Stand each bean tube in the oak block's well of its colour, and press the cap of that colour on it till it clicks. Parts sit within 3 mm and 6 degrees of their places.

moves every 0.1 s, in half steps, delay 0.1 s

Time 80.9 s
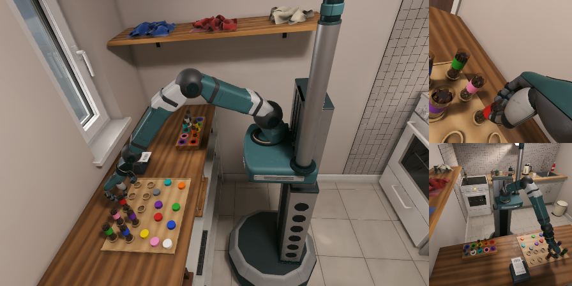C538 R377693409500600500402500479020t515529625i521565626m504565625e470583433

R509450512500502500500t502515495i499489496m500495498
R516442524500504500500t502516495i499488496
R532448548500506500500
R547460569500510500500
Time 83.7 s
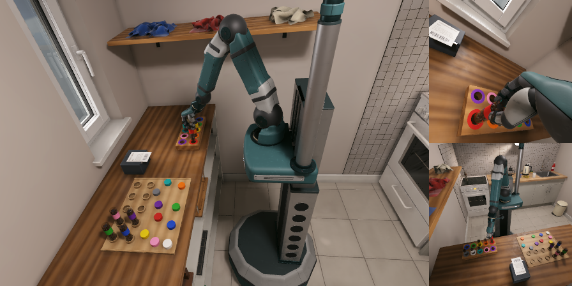C538 R448682514500600500421500561020t515529624i521564625m504565625e510554471

hold
hold
R499504498501502502500
R499508496501502504500
R499510496501502504500
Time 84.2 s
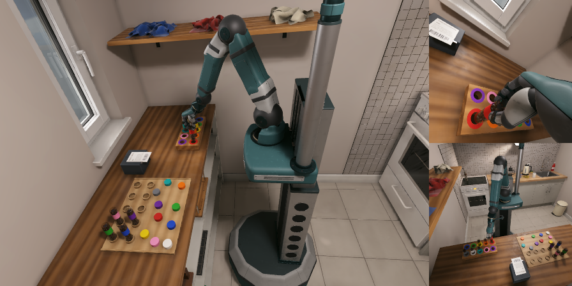C538 R448683514499600500421499561020t515529624i521564625m504565625e509555472

R499512498
R500518500500500500500
R500522500
R500526500
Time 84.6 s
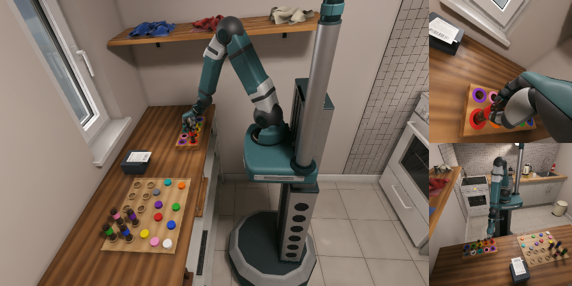C538 R448686513498600501421498562020t515529624i521564625m504565625e507556473

R500526500
R500522500
R500514500
hold
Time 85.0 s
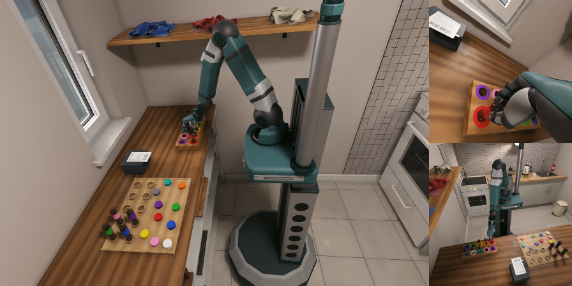C538 R448691513498600501421498562020t515529624i521564625m504565625e503559476

R500502500
R500500500
Rt503516496
Rt502512497i500491498m500496499
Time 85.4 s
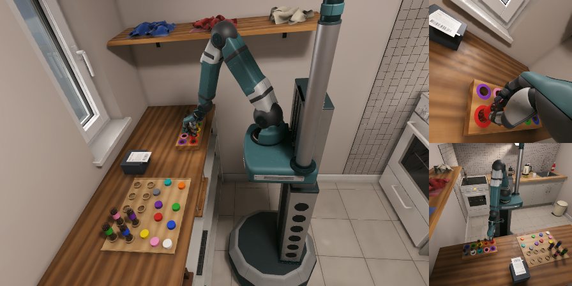C538 R448692513498600501421498562020t515529624i521564625m504565625e502560477

Rt501504499i500497499m500499500
Rt499499500i500501500m500501500
Rt499497500i500503500m500503500
Rt500495500i500505500m500505500
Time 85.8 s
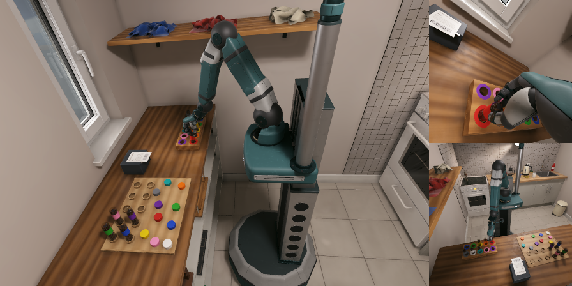C538 R448692513498600501421498562023t515528625i521566626m504566625e502560477

Rt500494500i500506500m500507500
Rt500496500i500504500m500503500
hold
R500498500t500498500i500502500m500501501
R500482500
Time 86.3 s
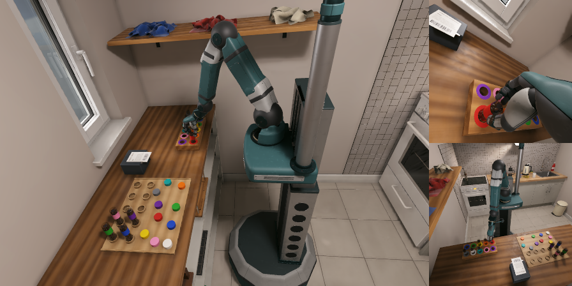C538 R448692513498600501421498562034t515522625i521572626m504572625e502560477

R499464496
R491456478500494500500m500501500
R480458456500488500500
R469468433500480500500
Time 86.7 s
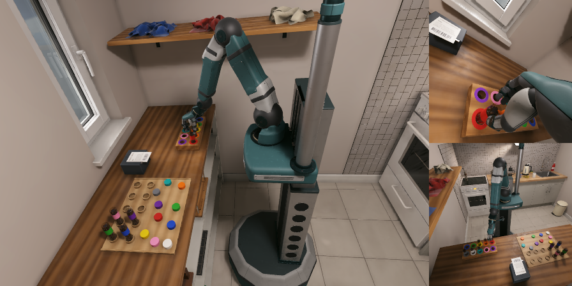C538 R447686511497600501420498560037t515521625i521573626m504573626e507556472

R461478412500474500500
R456486401500472500500
R453492398498472501500
R452496396497472499500
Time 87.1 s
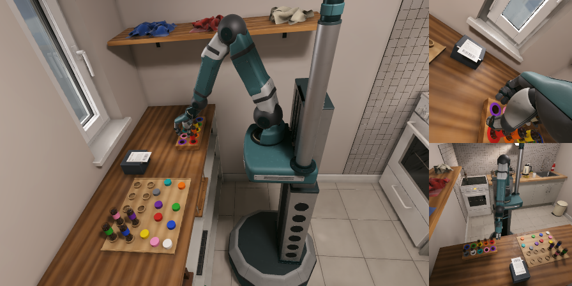C538 R440680494498600501411497546038t515521625i521573626m504573626e509553464

R451498394499472498500
R451500394500472500500
R451498394500472500500
R453498392500472500500
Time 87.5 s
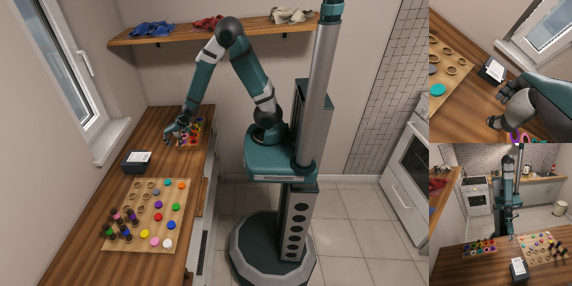C538 R430680473498600500403498526038t515521625i521573626m504573626e505553457

R453498392498474501500
R453498394497474499500
R453498394499474498500
R453498394500476500500
